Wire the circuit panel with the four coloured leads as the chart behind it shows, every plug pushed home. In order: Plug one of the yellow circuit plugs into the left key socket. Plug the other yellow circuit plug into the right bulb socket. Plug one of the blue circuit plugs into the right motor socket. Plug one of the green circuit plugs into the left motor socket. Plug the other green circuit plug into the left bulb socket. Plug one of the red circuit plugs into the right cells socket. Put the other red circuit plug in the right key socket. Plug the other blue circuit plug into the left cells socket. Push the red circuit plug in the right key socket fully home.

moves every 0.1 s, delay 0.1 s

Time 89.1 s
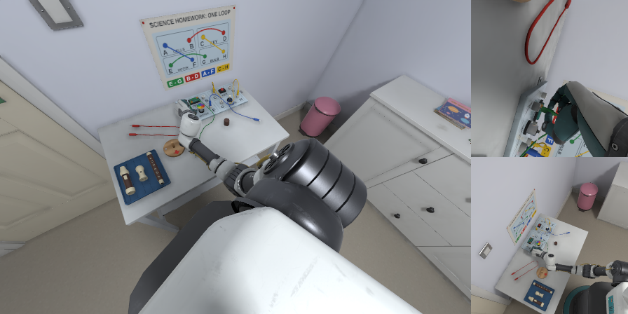C559 R454646409530544585406500534002t518533607i518556609m506545562r490543556l478542551e514623302 E448557

Rt500496500
Rt500501500i500504500m500499504r500499504l500499503
Ri500502499m500499506
R500497499m500501507r500498507l501498506
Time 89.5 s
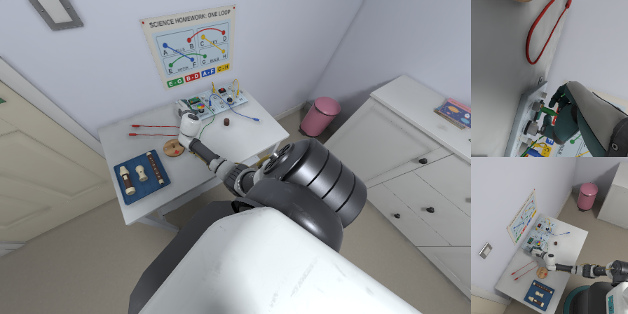C559 R454646409530544585406500534008t518530607i518561609m506544564r490542558l478541552e514623302 E448557

R500496499m500500506l501499503
R501495500m500500505r500501503l501498504
R501491500m500499504r500500502l501499503
R501488500501500499500m500500502r500500502
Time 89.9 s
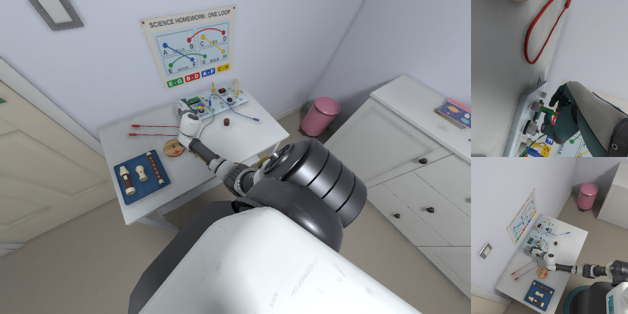C559 R454645410530544585406500534006t518531607i518562608m506544572r490541563l479539557e514623302 E448557

R501486500m500500502
R501488500r500499501l500500501
R501491499501500500500r500499501
hold
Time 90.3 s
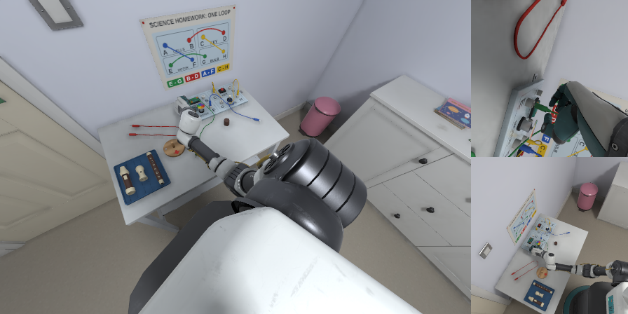C559 R454641410531543585406501534006t518532607i518562608m506543574r490540565l479539559e514623303 E448557

hold
R500498499
Rt500502500i500497500
Rt500505500i501495500
R500499499
